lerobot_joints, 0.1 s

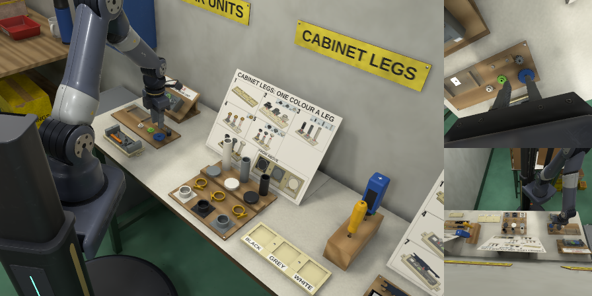R joints 20 37 101 0 42 24, 433 -137 73, 0 0 -100, -70 -72 0, 32. Torso joints 502. Base. Camera -692 -472 877, 78 7 -62, 12 -99 4
{"j1.pos": 20.4, "j2.pos": 36.7, "j3.pos": 101.2, "j4.pos": 0.2, "j5.pos": 42.0, "j6.pos": 23.8, "grip.pos": 29, "t1.pos": 501.7, "forward.pos": 0.0, "left.pos": 0.0, "turn_left.pos": 0.0}

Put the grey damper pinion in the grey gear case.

{"j1.pos": 22.1, "j2.pos": 38.1, "j3.pos": 98.6, "j4.pos": 0.2, "j5.pos": 43.3, "j6.pos": 13.0, "grip.pos": 29, "t1.pos": 501.7, "forward.pos": 0.0, "left.pos": 0.0, "turn_left.pos": 0.0}
